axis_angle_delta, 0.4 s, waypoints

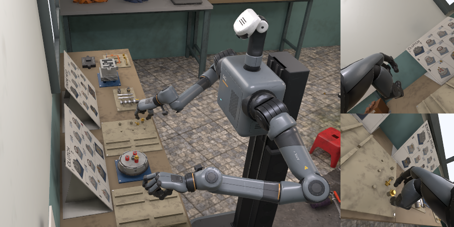R 416 -390 37, 6 -33 -94, 95 -28 16, 17, tips 17 23 123, 26 69 124, 6 44 75, -13 40 67. L 529 306 198, 64 -12 -75, -74 14 -66, 13, tips 17 -26 108, 26 -67 110, 6 -44 75, -13 -40 67. Base. Camera 731 1221 1154, -23 -80 -55, -97 25 4

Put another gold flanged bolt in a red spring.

right position: 0.0 0.0 -0.3; rotation: 0.48 -0.80 0.36 0.1; gripper: 1.1; thumb: 0.0 0.5 0.0; index: 0.0 -0.3 0.0; middle: 0.0 0.0 0.0; ring: 0.0 0.0 0.0
left position: 0.0 0.0 0.0; thumb: 0.0 0.0 0.0; index: 0.0 0.0 0.0; middle: 0.0 0.0 0.0; ring: 0.0 0.0 -0.1
